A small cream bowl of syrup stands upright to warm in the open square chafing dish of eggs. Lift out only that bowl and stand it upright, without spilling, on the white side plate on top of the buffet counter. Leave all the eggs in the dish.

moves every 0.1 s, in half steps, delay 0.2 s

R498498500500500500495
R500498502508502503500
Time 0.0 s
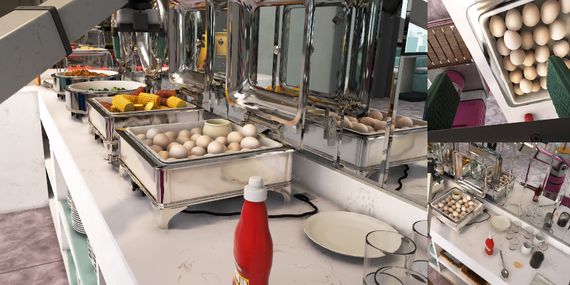C516 R456518508500600500595500532094e447478486

R503500506518504506500
R511502507520512506500
R518506506512518503500
R526508506504526500500
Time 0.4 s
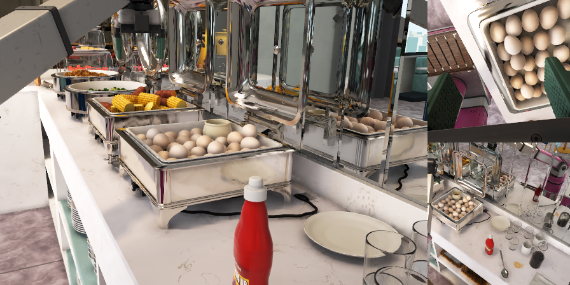C516 R456518509498600507595500530089e448479484

R533510507502532498500
R539514510500538498500
R543516510500540500500
R549518511498540500500
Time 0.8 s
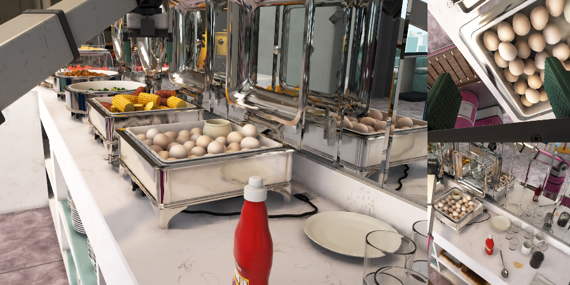C516 R462520510500599512599499511089e453481483

R553520509496540500500
R553522509496540500500
R551524511496540500500
R549524511494540499500
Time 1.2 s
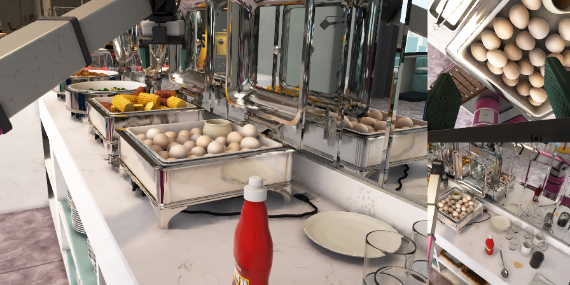C516 R473525512502600509599499483089e461484486

R549526509494540501500
R549528509496540504500
R547530509496540502500
R545530510498540502500
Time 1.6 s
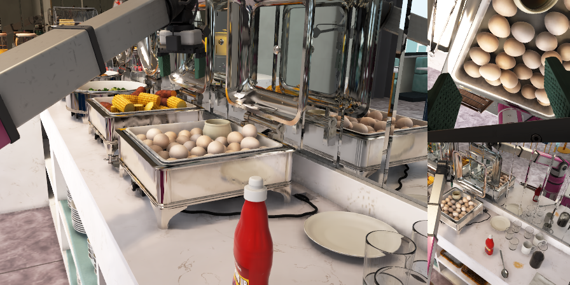C516 R483530514504600505590499456089e469488490

R545532510498540502500
R543534510500540500500
R541536510500540500500
R537538508502538498500
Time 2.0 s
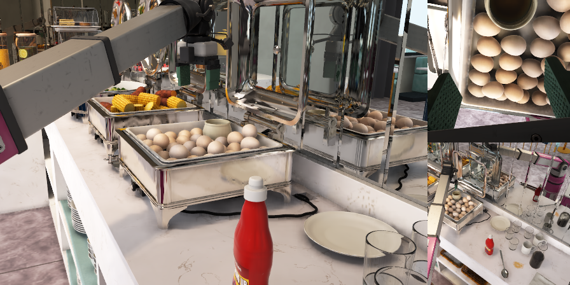C516 R493537516503600502574499433089e479494493

R533542507502536498500
R526542506500530498500
R518538506500522500500
R512532503500514500500
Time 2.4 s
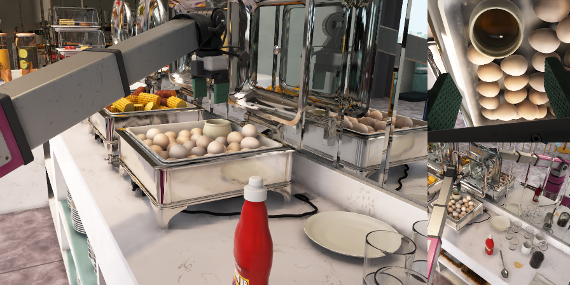C516 R500546518504600503554500416089e486502495

R506526501500508500500
R502520500
R500514502
hold
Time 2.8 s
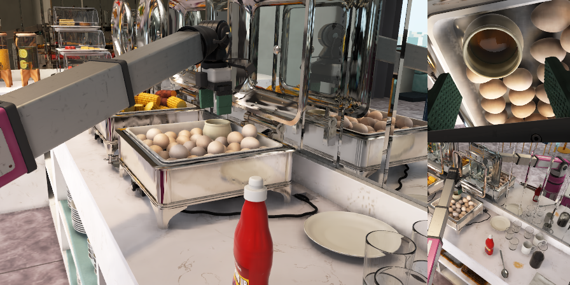C516 R503553518504600502546500411089e489508496

R498500500
R498498500
hold
hold
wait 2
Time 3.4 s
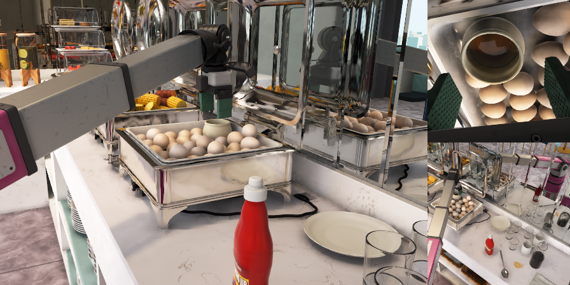C516 R503555518505600502546500411089e489511496

R496496500
R496494500
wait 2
R498498502
R497506506
R499516508
R503530508
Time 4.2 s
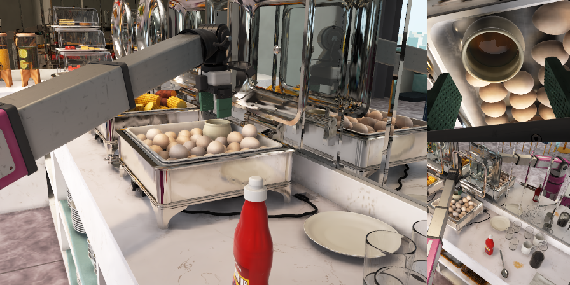C516 R503554518504600502546500411089e489510496

R505538509502502500500
R503534506
R502526502
R502520500
